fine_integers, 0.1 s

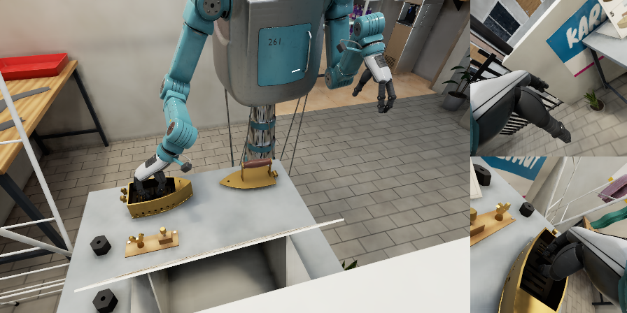R 311 -537 44, 1 -7 -100, -12 -99 7, 18, tips 15 30 124, 21 63 126, 4 63 126. L 368 180 241, 0 0 -100, -100 0 0, 96, tips 15 12 123, 21 -106 124, 4 -106 125. Base. Camera 876 -486 618, -71 28 -65, 37 93 -1
31070,-53707,4411,30659,-1891,290,1841,1479,2991,12413,2107,6332,12556,375,6331,12551,36827,17971,24080,22217,-22211,-2,9600,1514,1198,12309,2122,-10567,12424,410,-10620,12530,0,0,0

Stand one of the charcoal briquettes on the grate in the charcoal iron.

31070,-53707,5011,30661,-1891,286,1848,1483,3028,12414,2103,6344,12560,377,6360,12550,36826,17971,24085,22217,-22212,-1,9600,1513,1198,12309,2122,-10567,12424,410,-10620,12530,-6,-20,0
